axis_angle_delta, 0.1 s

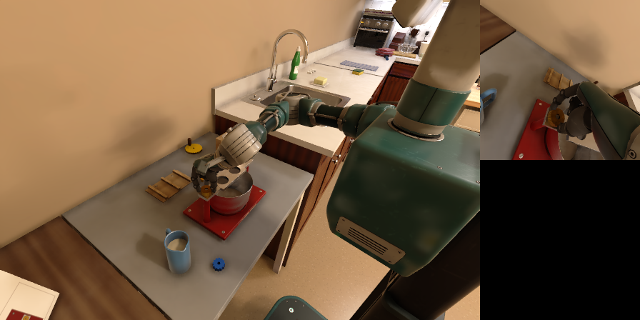R 439 114 155, 1 1 -100, 100 0 1, 6, tips -1 31 125, 30 59 124, 6 44 71, -10 42 61, -22 41 56. Base. Camera 49 450 627, 51 -63 -58, -75 -66 7

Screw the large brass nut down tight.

position: 0.1 0.0 0.0; gripper: 0.0; thumb: 1.3 1.1 -0.1; index: -0.6 -1.0 -0.4; middle: 0.0 0.0 0.0; little: 0.0 0.0 0.0
